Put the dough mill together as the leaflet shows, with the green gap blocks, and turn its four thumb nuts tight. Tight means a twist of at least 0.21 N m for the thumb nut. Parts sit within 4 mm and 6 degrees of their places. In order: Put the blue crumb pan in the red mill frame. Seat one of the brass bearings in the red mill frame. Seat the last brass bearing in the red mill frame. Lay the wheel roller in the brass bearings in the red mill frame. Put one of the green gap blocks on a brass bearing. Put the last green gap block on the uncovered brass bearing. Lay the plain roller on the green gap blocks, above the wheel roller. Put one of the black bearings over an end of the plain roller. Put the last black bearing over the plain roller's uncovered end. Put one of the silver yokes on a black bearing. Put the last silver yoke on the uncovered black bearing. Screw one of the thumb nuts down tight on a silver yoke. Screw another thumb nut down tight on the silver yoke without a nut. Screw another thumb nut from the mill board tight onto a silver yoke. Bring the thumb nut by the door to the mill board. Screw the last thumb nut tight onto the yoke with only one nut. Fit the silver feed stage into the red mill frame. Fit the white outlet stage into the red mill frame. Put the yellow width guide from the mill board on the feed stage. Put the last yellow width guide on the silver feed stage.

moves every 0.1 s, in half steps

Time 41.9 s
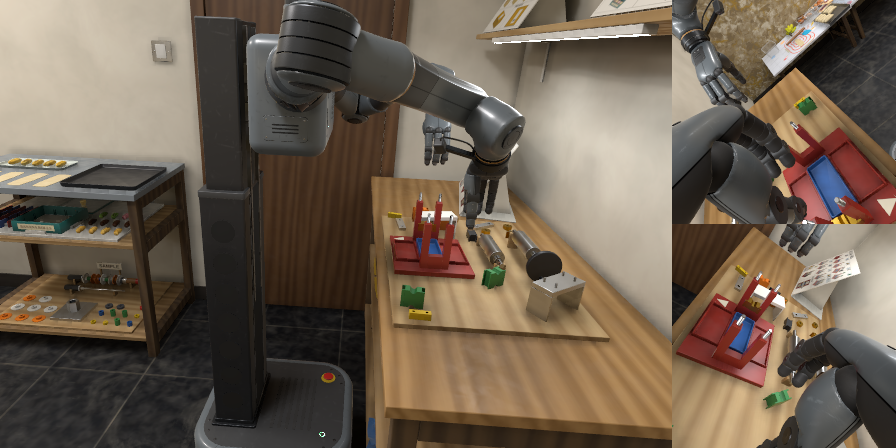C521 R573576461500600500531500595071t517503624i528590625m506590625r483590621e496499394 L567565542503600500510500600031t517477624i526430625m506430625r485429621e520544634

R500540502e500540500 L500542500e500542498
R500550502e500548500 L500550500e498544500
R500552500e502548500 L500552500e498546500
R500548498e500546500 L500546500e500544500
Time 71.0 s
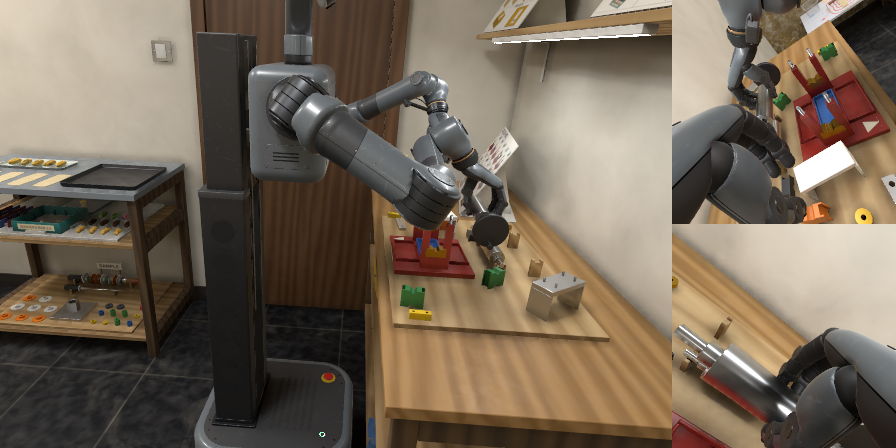C521 R596591518500600500600500494034t517522624i526572625m506572625r485573621e543557433 L580574582500600500479500598030t517477623i526430625m506430625r485430621e503557641

R416450499e496498489
R418450500e499498494
R420452498
R424462499
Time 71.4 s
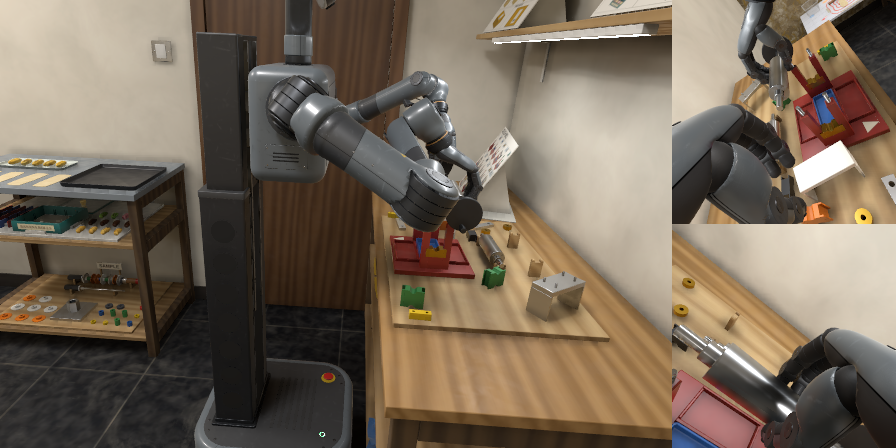C521 R579581517500600500600500494034t517522624i526572625m506572625r485573621e542557431 L580574582500600500479500598030t517477623i526430625m506430625r485430621e503557641

R438492500
R457526500
R478556499
R492572498e481516485
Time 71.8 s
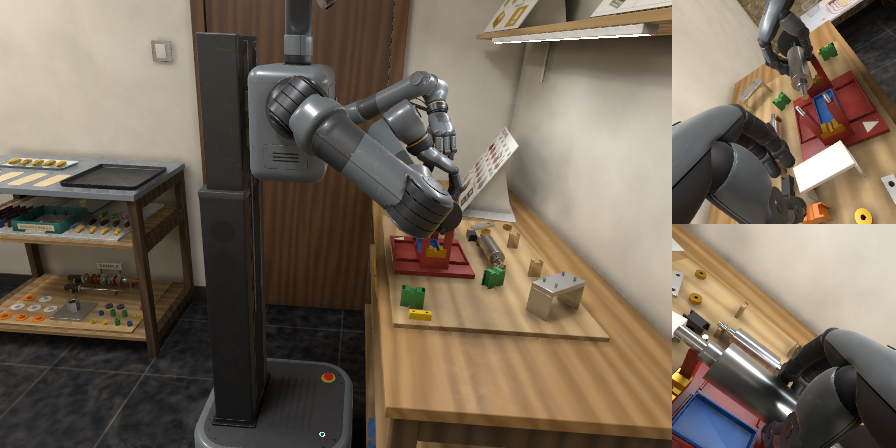C521 R569586517500600500600500495034t517522624i526572625m506572625r485573621e540561430 L580574582500600500479500598030t517477624i526430625m506430625r485430621e503557641

R500580500e480516487
R500576500e481516492
R498562502e485516494
R498544500e491510496
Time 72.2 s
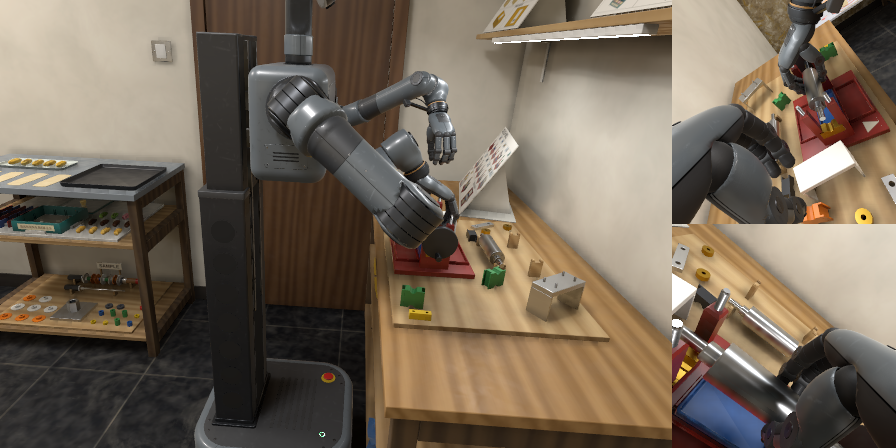C521 R569603517500600500600500495034t517522624i526572625m506572625r485573621e536564428 L580574582500600500479500598030t517477623i526430625m506430625r485430621e503557641

R500520500
R500504500
hold
hold
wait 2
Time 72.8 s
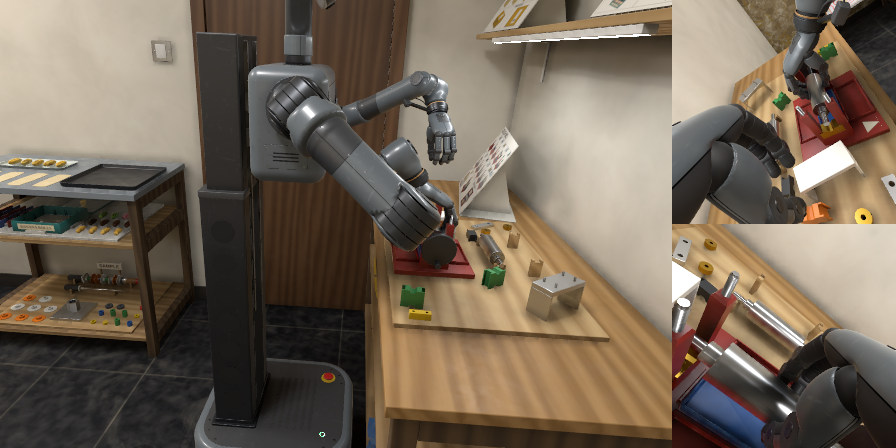C521 R569606517500600500600500495034t517522624i526572625m506572625r485573621e535565428 L580574582500600500479500598030t517477624i526430625m506430625r485430621e503557641

R500496502494500501500
R501498504489498502500
R502502502
R500508500
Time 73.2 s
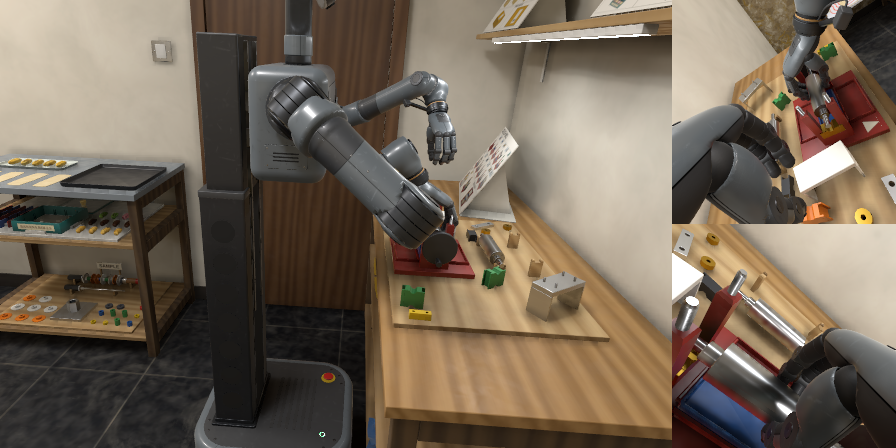C521 R569607517499600496600501495034t517522624i526572625m506572625r485573621e537565430 L580574582500600500479500598030t517477623i526430625m506430625r485430621e503557641

R500508500
R498508500
R498510500
R500512500
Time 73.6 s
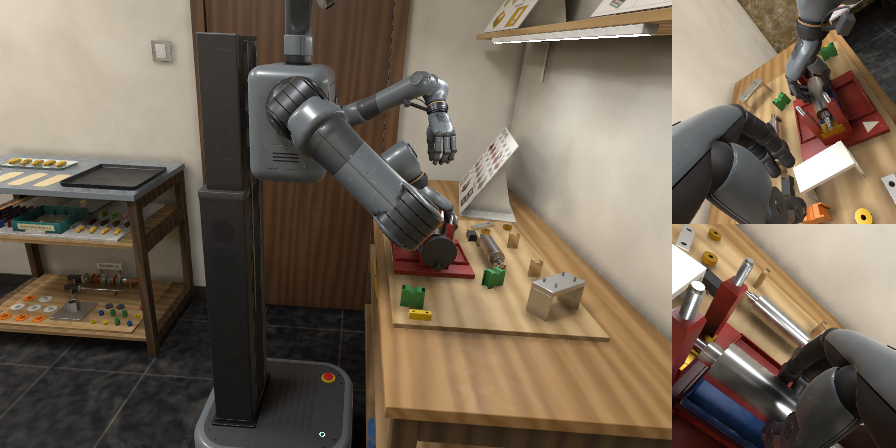C521 R569609517499600496600501496034t517522624i526572625m506572625r485573621e536566430 L580574582500600500479500598030t517477623i526430625m506430625r485430621e503557641

R500506500
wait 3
R500500500t503524493i499487496m500492497r500497499
R500498500t501508498i500495499m500497499r500499500
R498496500t500499500i500501500m500501500r500501500
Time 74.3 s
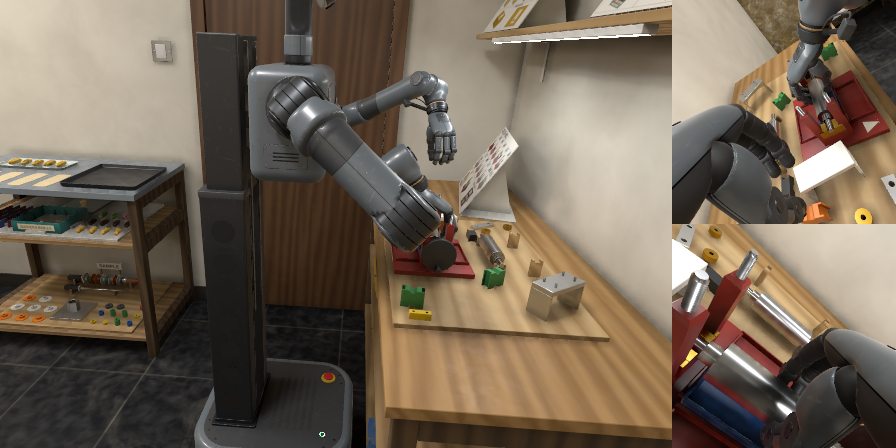C521 R569611517499600496600501495035t517521624i526572624m506572625r485573621e536566430 L580574582500600500479500598030t517477623i526430625m506430625r485430621e503557641

R498494500t500499500i500501500m500502500r500502500
R498486500t500499500i500502500m500502500r500502500
R498476500t500499500i500502500m500502500r500503500
R500466500t500494500i500505500m500505500r499506500
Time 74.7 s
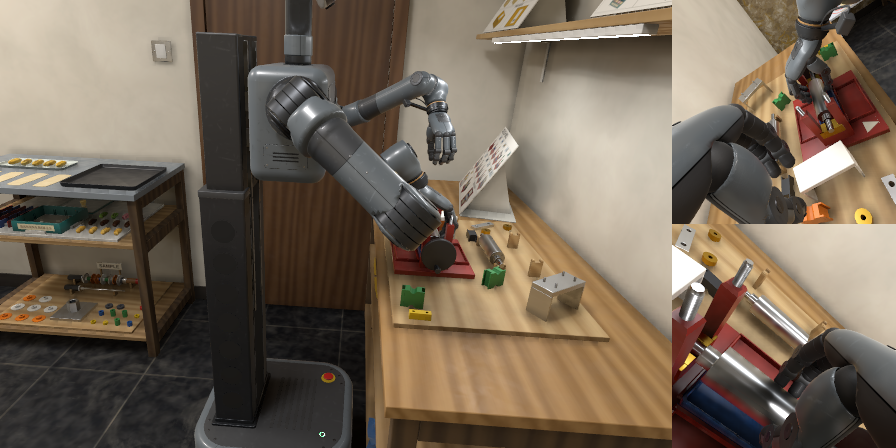C521 R569608517499600496600501495039t517519624i526575625m506575625r485575621e536566430 L580574582500600500479500598030t517477623i526430625m506430625r485430621e503557641

R500458500t500491500i501508500m500508500r499509500e512486503
R500462500t500493500i501506500m500505500r500505500e512486503
R500472500t500497500i500503500e508490502
hold
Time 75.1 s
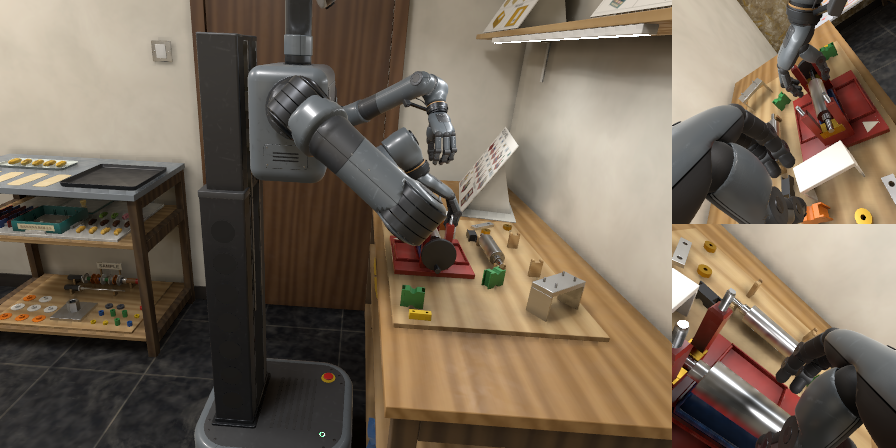C521 R569600517499600495600501495053t517512624i527582625m506581625r484582621e538563431 L580574582500600500479500598030t517477623i526430625m506430625r485430621e503557641

R500496500
hold
hold
R502484500t500505500i500495500m500495500r500495500
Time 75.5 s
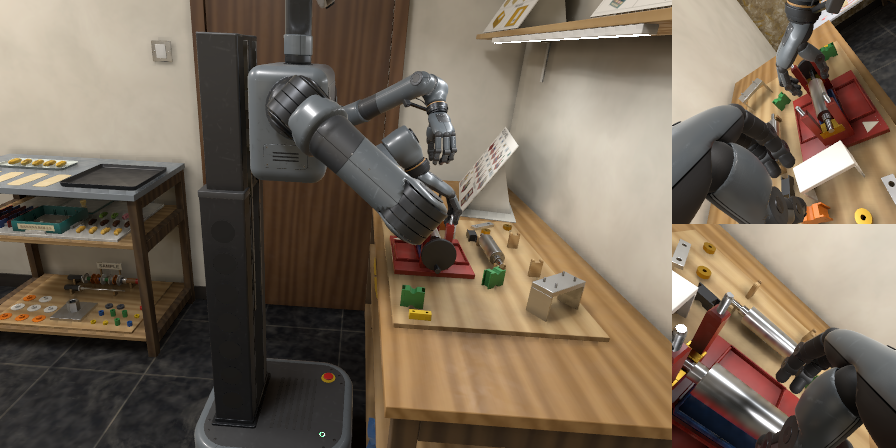C521 R569600517499600495600501495053t517512624i527582625m506581625r484582621e538563431 L580574582500600500479500598030t517477623i526430625m506430625r485430621e503557641

R504472501500496500500
R516476502500484500500t500502500i500499500m500499500
R532492503500472500500t500508499i500497499m500498499
R550504505502460500500t500501500i500499500m500499500
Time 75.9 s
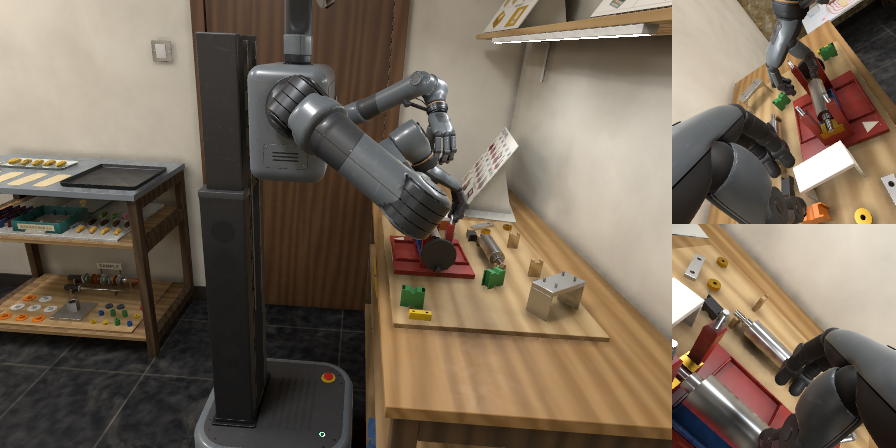C521 R574596518499600495599501510042t517518623i526577624m506577624r485577621e539560429 L580574582500600500479500598030t517477623i526430625m506430625r485430621e503557641

R562512508502450498500t500504500i500497500m500497500
R568514507502442498500t500498500i500500501m500499500e499462469
R570516508502440500500m500501500e504460474
R572516506502438500500t500498500m500501500e507462485
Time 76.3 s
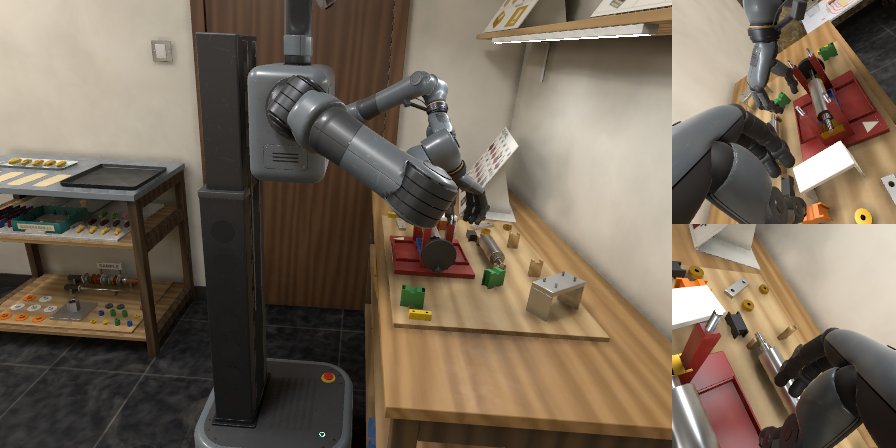C521 R588600520500600496586502550042t517518623i526577625m506576625r485577621e539553423 L580574582500600500479500598030t517477623i526430625m506430625r485430621e503557641

R569516503502438498500
R560514497504438499500
R552516487504438501500
R541514474502440500500
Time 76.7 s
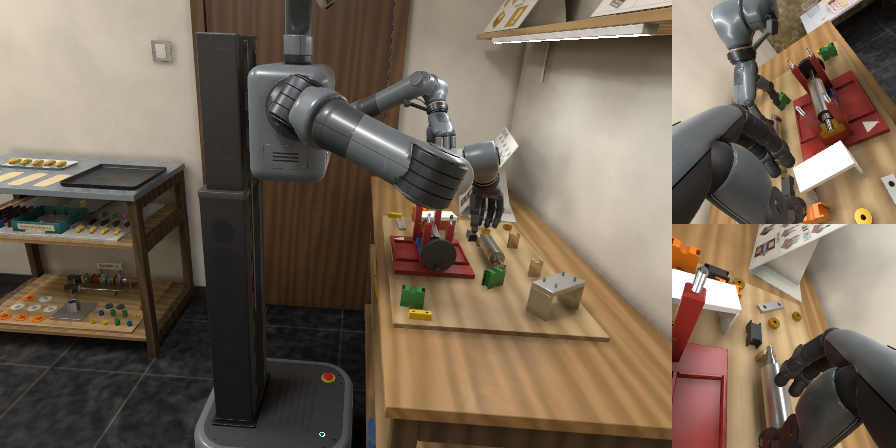C521 R601603519501600498555501584043t517517623i526577625m506577625r485577621e542545422 L580574582500600500479500598030t517477623i526430625m506430625r485430621e503557641

R530514466502440500500
R518516455502440500500
R509516445502438500500
R498516436500438502500
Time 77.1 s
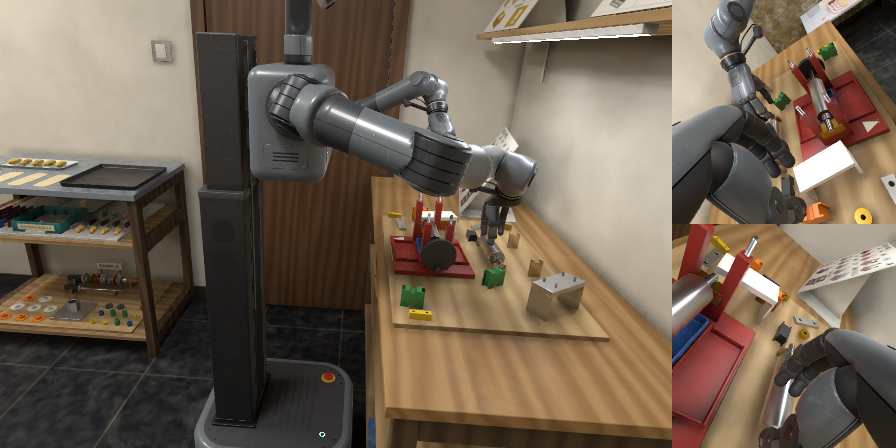C521 R604606508502600500513500599043t517517623i526577625m506577625r485577621e543539422 L580574582500600500479500598030t517477623i526430625m506430625r485430621e503557641

R491516432500438502500
R487516429500438502500
R487516429500440502500
R488516436500444502500
